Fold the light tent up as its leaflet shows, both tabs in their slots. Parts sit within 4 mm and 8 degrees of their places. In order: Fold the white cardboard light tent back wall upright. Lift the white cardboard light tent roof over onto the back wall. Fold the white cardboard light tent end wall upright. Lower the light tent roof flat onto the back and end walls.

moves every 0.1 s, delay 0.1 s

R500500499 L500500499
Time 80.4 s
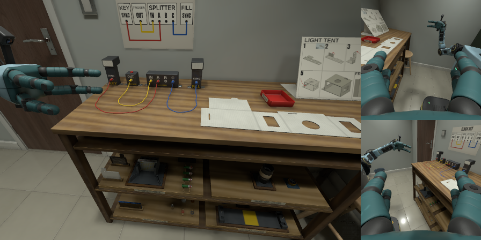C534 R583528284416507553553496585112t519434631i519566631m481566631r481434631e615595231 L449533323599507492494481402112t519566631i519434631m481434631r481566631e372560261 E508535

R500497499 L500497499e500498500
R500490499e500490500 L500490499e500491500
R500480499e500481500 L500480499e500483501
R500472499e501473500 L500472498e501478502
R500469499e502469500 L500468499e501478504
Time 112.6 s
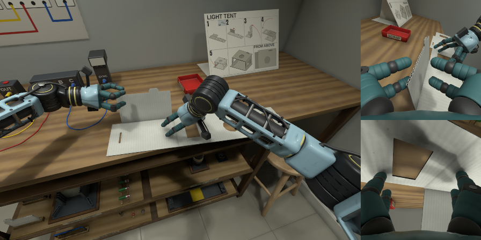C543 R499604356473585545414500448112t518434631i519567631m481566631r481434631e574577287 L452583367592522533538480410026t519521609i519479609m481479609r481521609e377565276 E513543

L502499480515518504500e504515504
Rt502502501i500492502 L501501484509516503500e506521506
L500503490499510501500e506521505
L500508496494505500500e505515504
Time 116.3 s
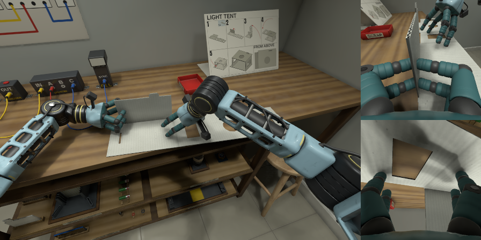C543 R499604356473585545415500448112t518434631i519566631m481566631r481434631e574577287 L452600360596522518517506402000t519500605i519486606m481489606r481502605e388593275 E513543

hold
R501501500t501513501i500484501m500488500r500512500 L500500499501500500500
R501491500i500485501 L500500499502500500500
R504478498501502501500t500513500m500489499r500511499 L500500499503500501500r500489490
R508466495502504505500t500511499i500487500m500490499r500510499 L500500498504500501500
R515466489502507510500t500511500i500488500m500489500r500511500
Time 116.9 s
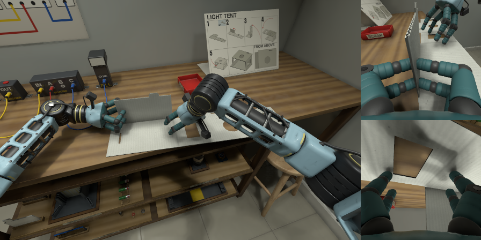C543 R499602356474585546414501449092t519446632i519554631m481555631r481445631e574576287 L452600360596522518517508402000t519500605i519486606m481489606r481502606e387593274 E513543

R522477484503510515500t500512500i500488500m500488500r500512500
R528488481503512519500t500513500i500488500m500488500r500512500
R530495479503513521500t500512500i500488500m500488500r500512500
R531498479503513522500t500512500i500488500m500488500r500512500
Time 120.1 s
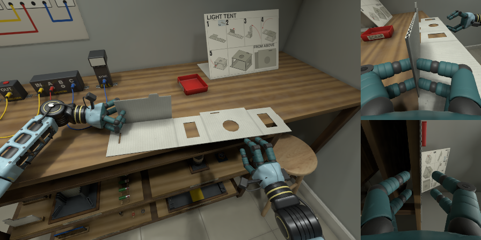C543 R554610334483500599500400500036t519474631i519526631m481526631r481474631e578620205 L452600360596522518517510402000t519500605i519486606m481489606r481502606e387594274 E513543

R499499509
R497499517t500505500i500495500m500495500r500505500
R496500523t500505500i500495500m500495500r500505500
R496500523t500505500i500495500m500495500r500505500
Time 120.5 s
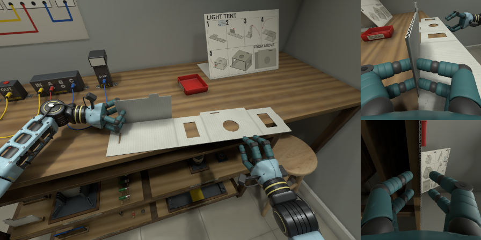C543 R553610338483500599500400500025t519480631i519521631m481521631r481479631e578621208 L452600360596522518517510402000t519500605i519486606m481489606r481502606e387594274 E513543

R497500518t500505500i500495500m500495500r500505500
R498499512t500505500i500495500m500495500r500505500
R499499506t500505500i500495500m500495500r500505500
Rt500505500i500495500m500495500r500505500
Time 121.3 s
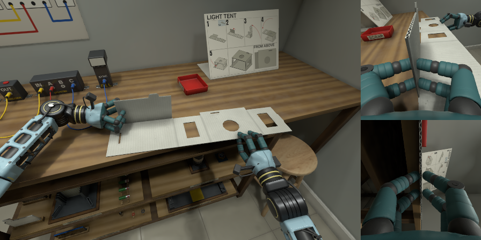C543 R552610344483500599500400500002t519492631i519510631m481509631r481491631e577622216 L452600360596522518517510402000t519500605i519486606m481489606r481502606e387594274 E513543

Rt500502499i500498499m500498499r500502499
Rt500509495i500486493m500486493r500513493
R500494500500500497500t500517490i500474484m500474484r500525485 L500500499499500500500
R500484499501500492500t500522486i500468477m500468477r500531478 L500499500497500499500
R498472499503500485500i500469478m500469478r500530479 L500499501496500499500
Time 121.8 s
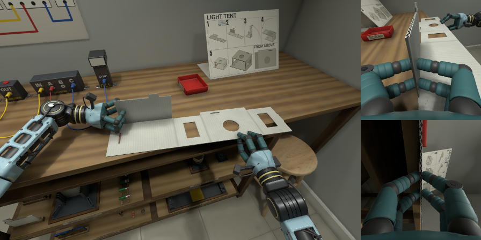C543 R552610344483500599499400500000t519494631i519507631m481507631r481494630e577622216 L452600360596522518517510402000t519500605i519486606m481489606r481502605e387594274 E513543

R496463498504500480500i500469479
R493457498505500477500t500520488
R490455497504500476500
R487455497504500476500
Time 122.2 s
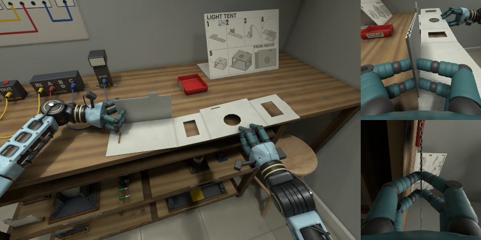C543 R551599344483500599479402497000t519494630i519507630m481507630r481494630e581621219 L452600360596522518517506402000t519500605i519486606m481489606r481502605e388593275 E513543

R485456496504500476500
R482457496505500476500
R479458495505499475500
R476460495505499475500
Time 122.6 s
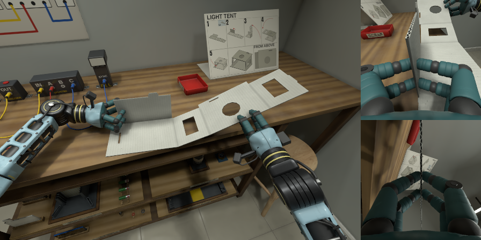C543 R547586343484500599456411493000t519494630i519507630m481507630r481494630e586619228 L452600360596522518517506402000t519500605i519486606m481489606r481502605e387593275 E513543

R473462495504499475500
R471464494504500476500
R469465493504500476500
R467468493504499476500
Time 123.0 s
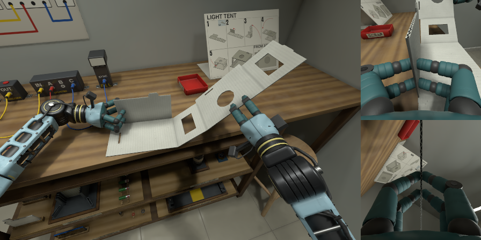C543 R538572342483500599429430488000t519494630i519507630m481507630r481494630e588616240 L452600360596522518517506402000t519500605i519486606m481489606r481502605e387593275 E513543

R465471493504499475500
R463473493505499475500
R461476492505499475500
R459478492505499476500
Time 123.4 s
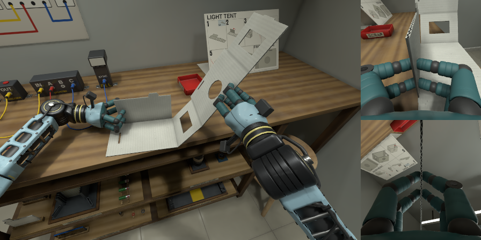C543 R526562340483500599413453485000t519494630i519507630m481507630r481494630e585611255 L452600360596522518517506402000t519500605i519486606m481489606r481502605e387593275 E513543

R458482492504500476500
R457485492504500476500
R457488492504500475500
R457491492504499475500
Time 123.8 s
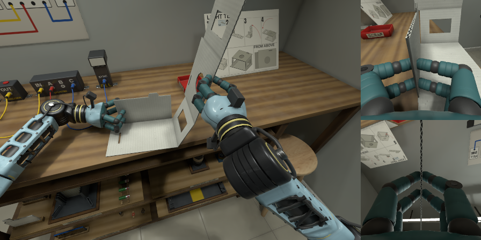C543 R512555337483500599403480484000t519494630i519507630m481507630r481494630e578605268 L452600360596522518517506402000t519500605i519486606m481489606r481502605e388593275 E513543

R457494492504499475500
R457497491504499475500
R458501492504500475500
R461504492504500475500
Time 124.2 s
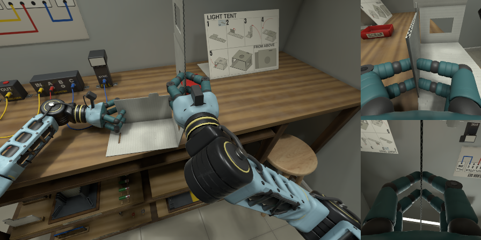C543 R498553335483500599402510483000t519495630i519507630m481507630r481494630e569598278 L452600360596522518517506402000t519500605i519486606m481489606r481502605e388593275 E513543

R464506493504500475500
R468508493504499476500
R471510494504499476500
R474512495504499476500
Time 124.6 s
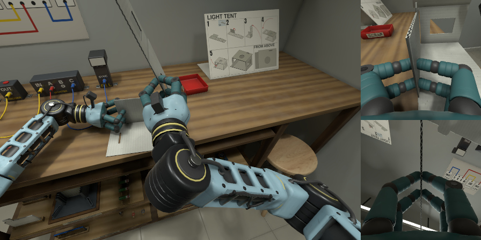C543 R485554333483500599409538485000t519494630i519507630m481507630r481494630e561591283 L452600360596522518517506402000t519500605i519486606m481489606r481502605e388593275 E513543

R477514495504500475500
R479516495504500475500
R481517495504499475500
R482518496504499476500
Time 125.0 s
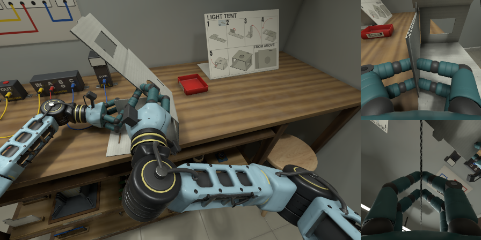C543 R477559331483500599424563487000t519494630i519507630m481507630r481494630e557586286 L452600360596522518517506402000t519500605i519486606m481489606r481502605e388593275 E513543

R484519496504499476500
R485520496504500476500
R487521497504500476500
R489520497503500478500
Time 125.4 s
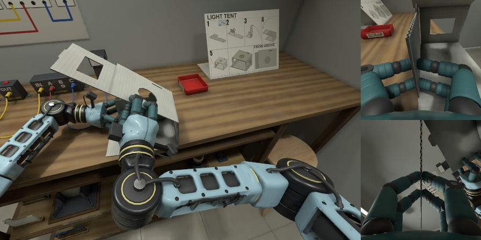C543 R471565330483500599444583491000t519494630i519507630m481507630r481494630e554583288 L452600360596522518517506402000t519500605i519486606m481489606r481502605e388593275 E513543

R492518497503500481500
R495514498502499486500
hold
hold
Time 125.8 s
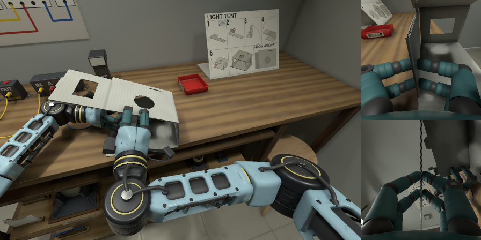C543 R468571330483500599465594494000t519494630i519507630m481507630r481494630e552580288 L452600360596522518517506402000t519500605i519486606m481489606r481502605e388593275 E513543

R500500499500500499500
hold
hold
R500503499501500497500
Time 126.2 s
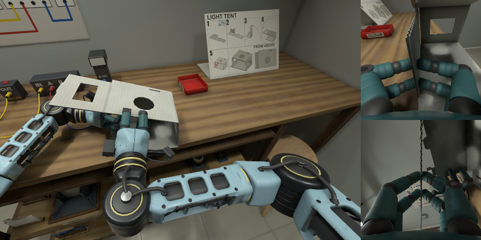C543 R467572330483500599468595494000t519494630i519507630m481507630r481494630e552580288 L452600360596522518517506402000t519500605i519486606m481489606r481502605e388593275 E513543

R499506498501500494500
R498508498502500492500
R498508498501500492500
R499507499501500493500
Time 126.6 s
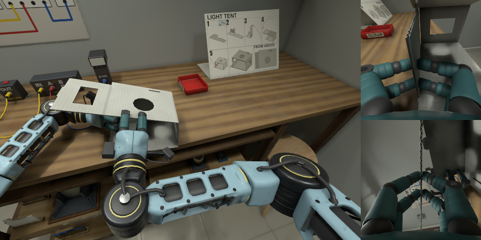C543 R467574329483500599473596495000t519494630i519507630m481507630r481494630e551580288 L452600360596522518517506402000t519500605i519486606m481489606r481502605e388593275 E513543

R500505499501500495500
R500503499501500497500
hold
hold
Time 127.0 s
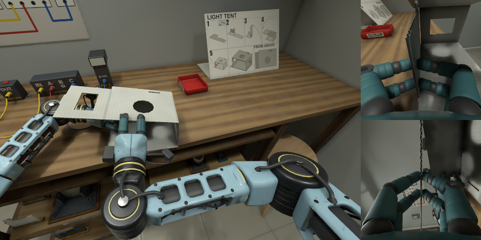C543 R466576329483500599480598497000t519494630i519507630m481507630r481494630e551579289 L452600360596522518517506402000t519500605i519486606m481489606r481502605e388593275 E513543

hold
Lt500498499i500506496m500507495r500494495
L500500499t500500501i500499500m500500501r500500501
Lt500502500i500498500m500498500r500502500
Ri500469478r500529480 Lt500504500i500496500m500496500r500504500
Lt500515501i500491502m500490500r500514500
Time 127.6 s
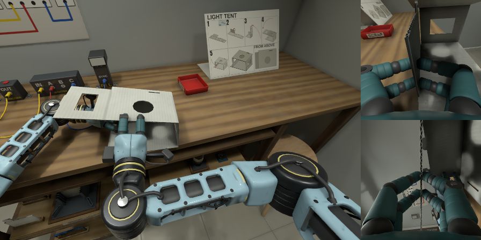C543 R466576329483500599480598497000t519494630i519507630m481507630r481494630e551579289 L452600360596522518517506402000t519500606i519485607m481488607r481503606e388593275 E513543

Lt500521504i500476515m500475511r500526504
Lt500531516i500475523m500474523r500528513
Lt500524514i500484519m500481516r500520512
Lt500515509i500494505m500494503r500514510
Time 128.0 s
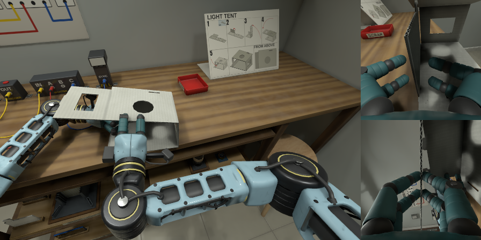C543 R466576329483500599480598497000t519494630i519507630m481507630r481494630e551579289 L452600360596522518517506402031t519518609i519470616m481472614r481520609e388593275 E513543

Lt500506502i500501495
L500499498t500502501
hold
L496499498500499500500r500501501e501504497
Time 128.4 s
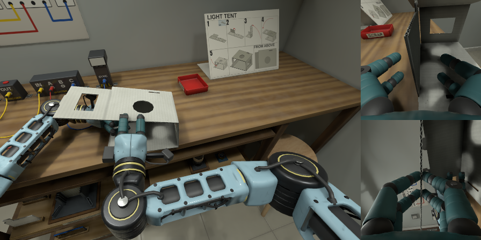C543 R466576329483500599480598497000t519494630i519507630m481507630r481494630e551579289 L452600360596522518517506402061t519538621i519461623m481461622r481538621e388593274 E513543

L490498497500496500500e501508492
Re500497501 L481497494500493500500e498508483
L474497491500490500500
L466495485500488500500
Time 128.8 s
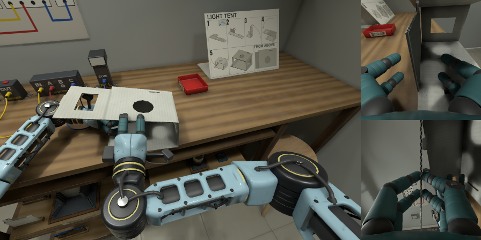C543 R466576329483500599480598497000t519494630i519507630m481507630r481494630e551579289 L449600359595522521520506402061t519539622i519461622m481461622r481539622e388595272 E513543

L458493478500487500500
L452490471499490501500
L448487467498497503500
R501501498500500498500 L447485465496505505500
